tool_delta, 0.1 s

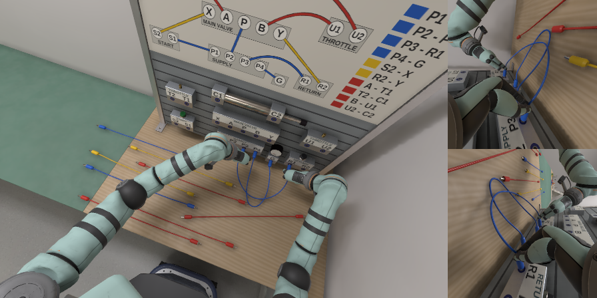R 332 720 319, 21 81 54, -95 5 30, 0, tips 13 36 105, 14 43 106, 5 37 56. L 147 721 382, 15 82 55, -94 -5 34, 0, tips 13 -34 105, 14 -42 105, 5 -37 57. Base. Camera 809, 9 86 50, 99 -11 0

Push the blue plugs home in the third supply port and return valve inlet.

R498500502500500500500t503529485i506471483m500500498 L498500503t504472485i505527484m500500499 B500500500
